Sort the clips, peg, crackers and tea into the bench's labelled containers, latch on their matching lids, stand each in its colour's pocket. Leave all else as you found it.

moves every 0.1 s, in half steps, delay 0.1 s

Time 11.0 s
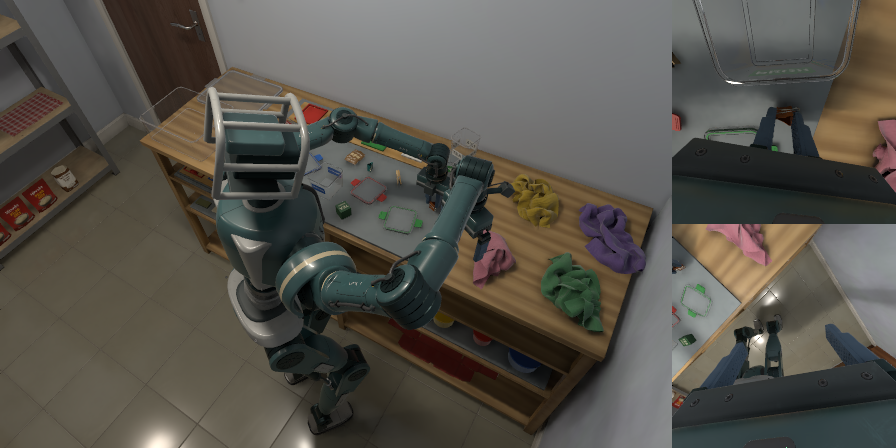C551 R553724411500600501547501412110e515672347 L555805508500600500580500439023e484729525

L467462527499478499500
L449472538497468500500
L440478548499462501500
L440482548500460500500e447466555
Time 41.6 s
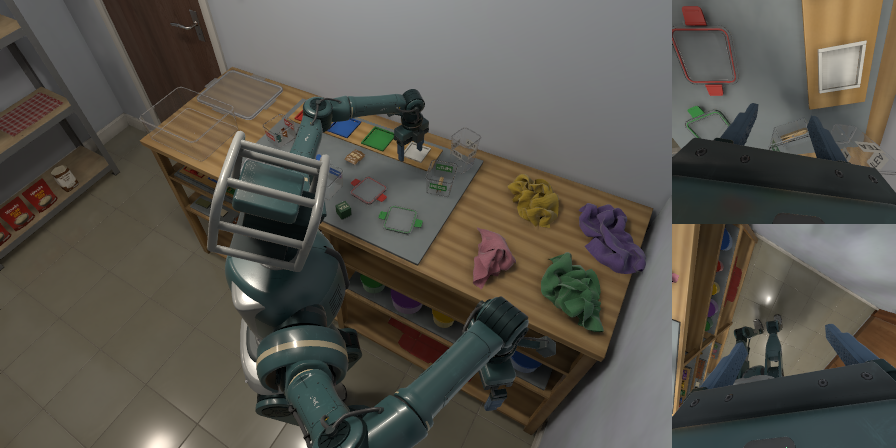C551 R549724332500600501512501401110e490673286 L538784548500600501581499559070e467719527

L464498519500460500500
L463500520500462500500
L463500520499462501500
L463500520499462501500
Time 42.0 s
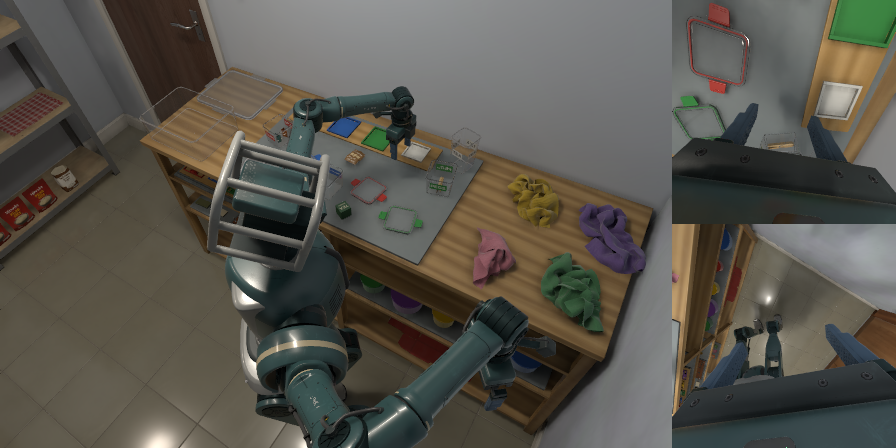C551 R549724332500600501512501401110e490673286 L530784552500600500560499580070e460721529

L465502520500460500500
L464502519500460500500
L464502519500462500500
L463502520500462500500
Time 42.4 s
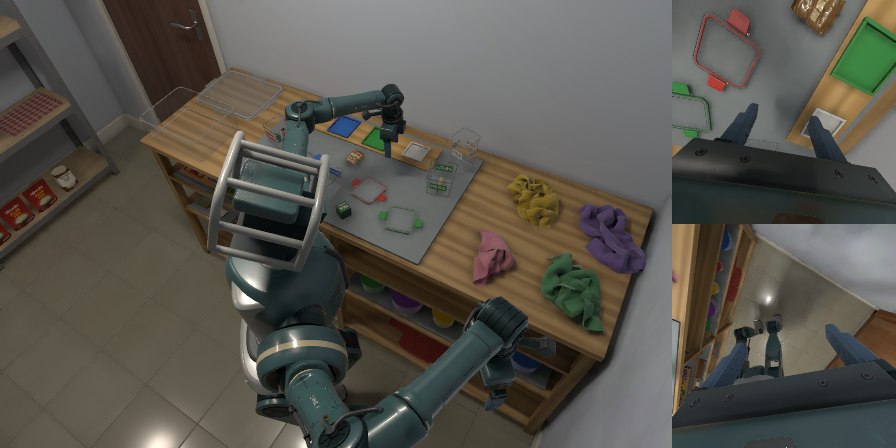C551 R549724332500600501512501401110e490673286 L523784556500600500535500594070e453723529

L463502520500460500500
L463502520500460500500
L463504520500462500500
L463504520500462500500
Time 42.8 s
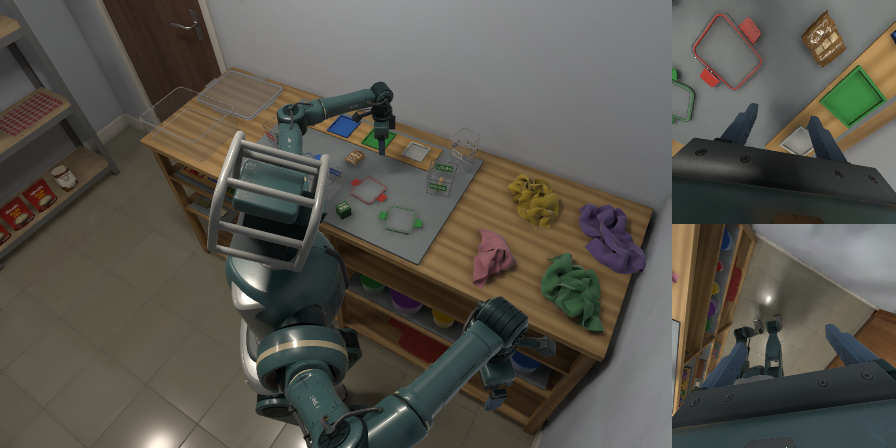C551 R549724332500600501512501401110e490673286 L515784561500600500506500600070e447725529

L464504519500462500500
L464506519500460500500
L463506520500460500500
L464506521500462500500
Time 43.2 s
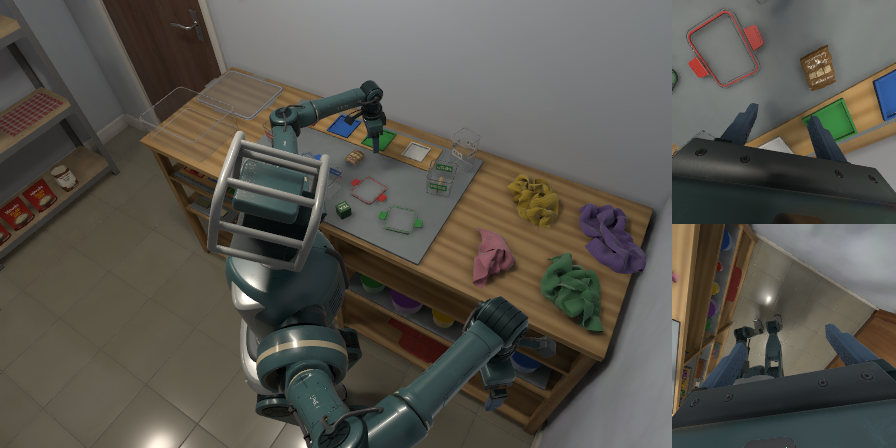C551 R549724332500600501512501401110e490673286 L507785565501600500477500597070e441727529

L464508521500462500500
L464510519500460500500e479514494
L463510520500460500500e480516495
L464512519500462500500e480512495
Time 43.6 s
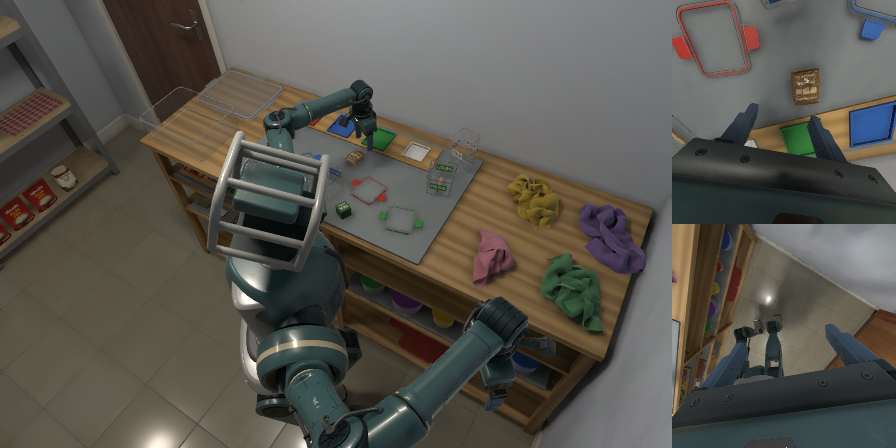C551 R549724332500600501512501401110e490673286 L500787569501600500450500587070e437729528

L464518519499464501500e483506495
L467522518499466501500e486506495
L475524515500472500500e490506496
L483524509500482500500
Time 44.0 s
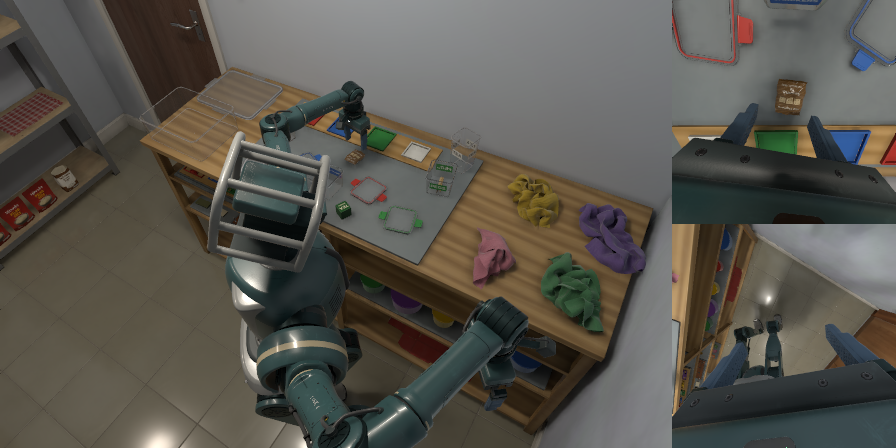C551 R549724332500600501512501401110e490673286 L492791574500600500430500571070e433731527

L492516503500492500500
hold
hold
hold
L499524499501498501497
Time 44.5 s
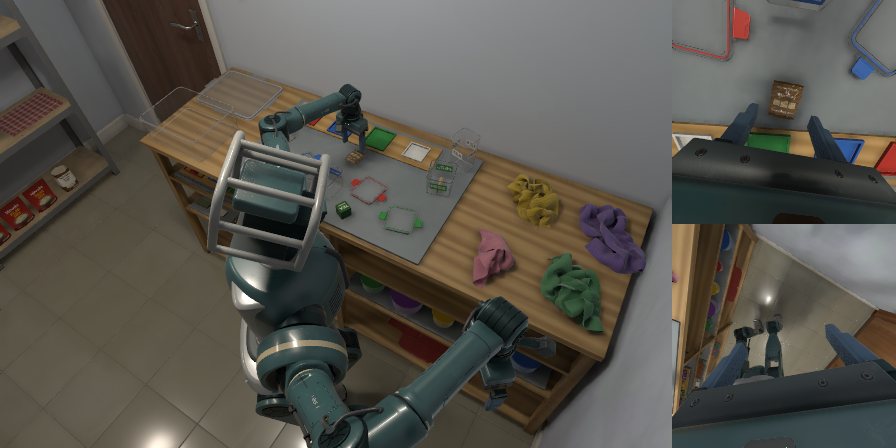C551 R549724332500600501512501401110e490672286 L491793574500600500426500567070e432731527

L499548499501498501496
L499560499500498500500
L500558500500498500497
L499548501
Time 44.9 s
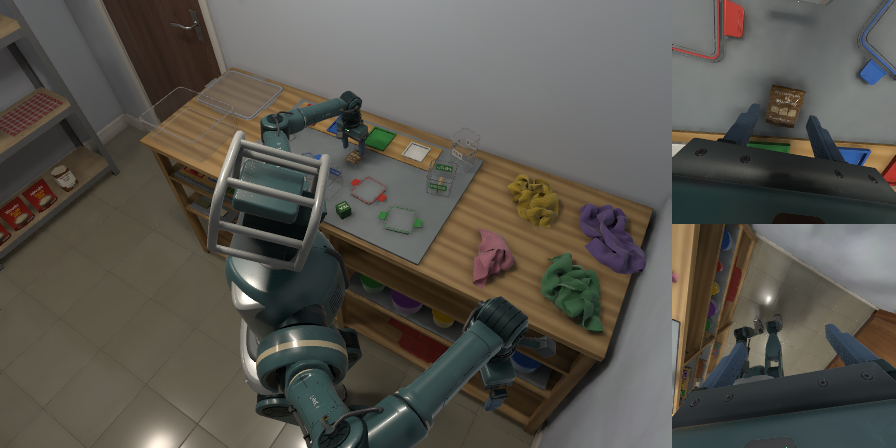C551 R549724332500600501512501401110e490672286 L490802574500600500425500566066e434731527

L499536501
L500520500
hold
hold
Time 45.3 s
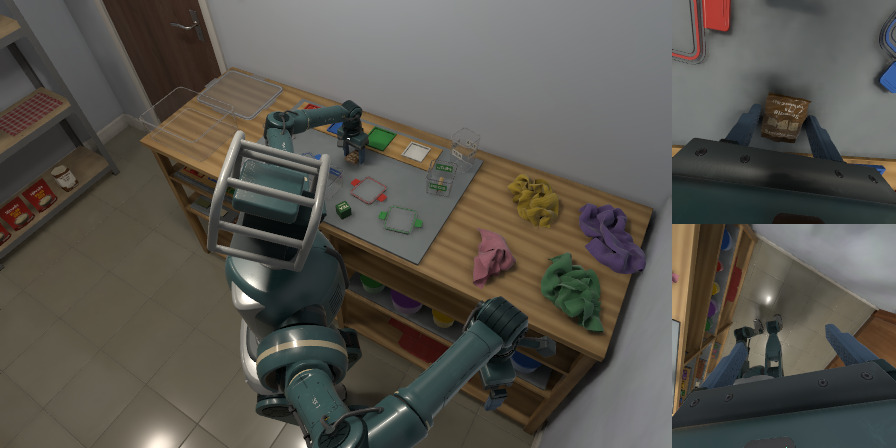C551 R549724332500600501512501401110e490672286 L490810574500600500425499566063e436730528

L500498500500500500497
L500500500500500500496
L500500500500500500497
hold
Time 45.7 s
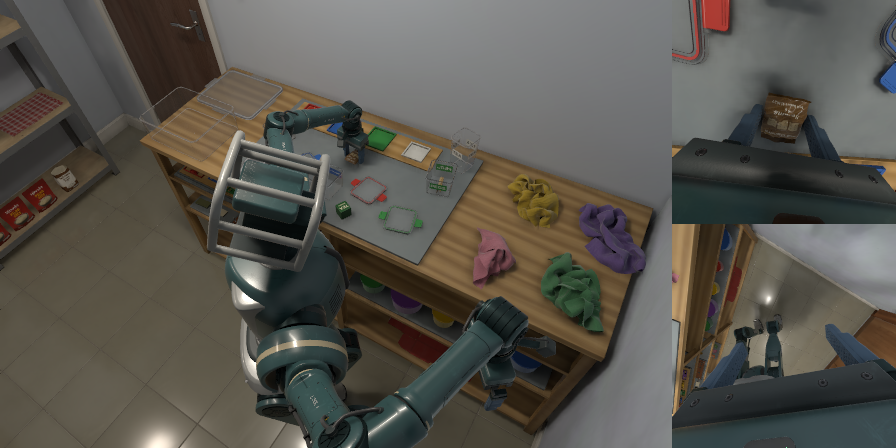C551 R549724332500600501512501401110e490672286 L490810574500600501425499566059e436730528

L500500500500500500497
hold
L500500500500500500497
hold
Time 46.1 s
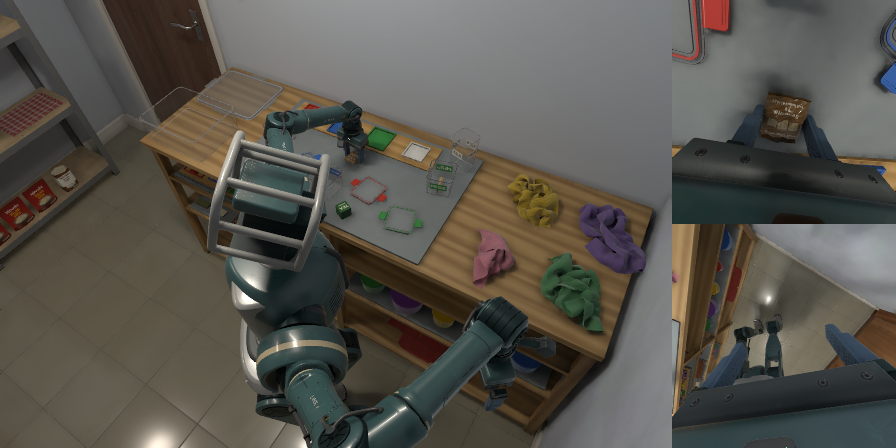C551 R549724332500600501512501401110e490672286 L490810574500600501425499566054e436730528

L500500500500500500497
hold
L500500500500500500497
hold
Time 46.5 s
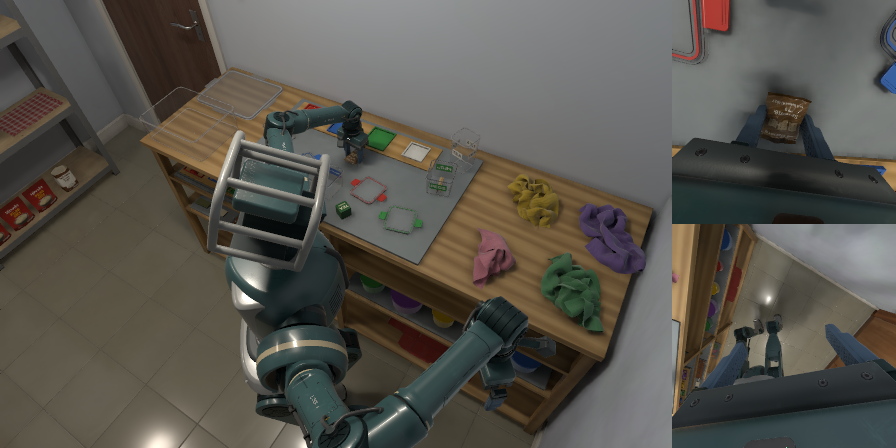C551 R549724332500600501512501401110e490672286 L490810574500600501425499566048e436730528

L500500500500500500497
hold
L500500500500500500497
hold
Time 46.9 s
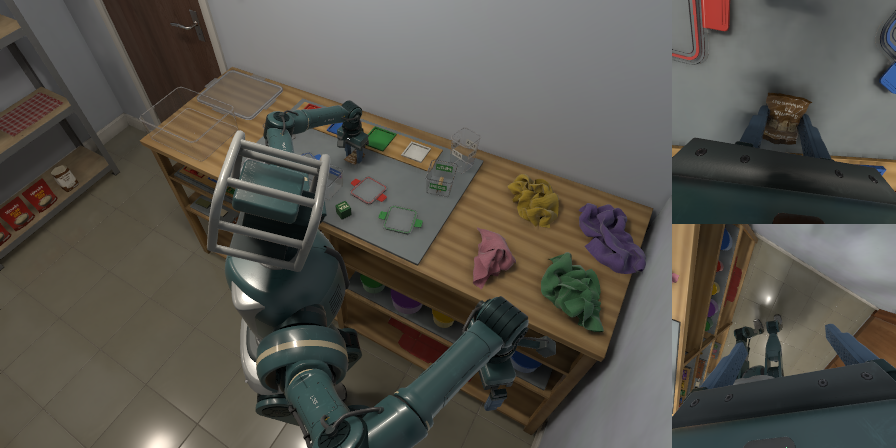C551 R549724332500600501512501401110e490672286 L490810574500600501425499566042e436730528

L500500500500500500497
hold
hold
hold
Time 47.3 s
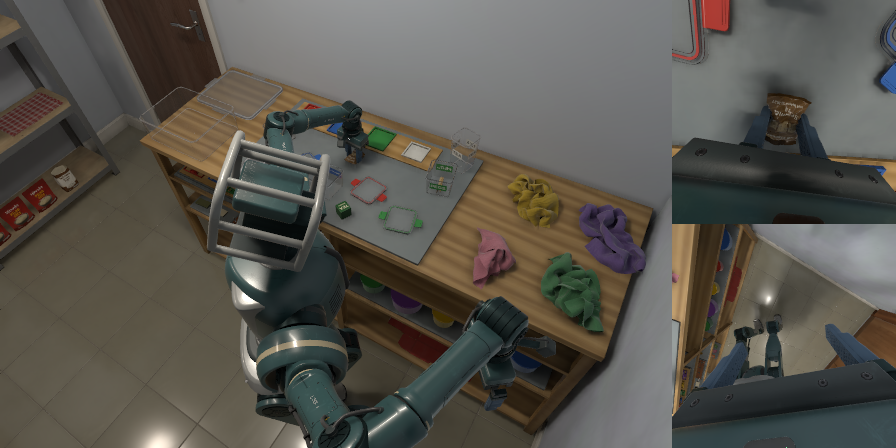C551 R549724332500600501512501401110e490672286 L490810574500600501425499566037e436730528

hold
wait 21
L500474500
L498448496500504500500
L491428486500516500500
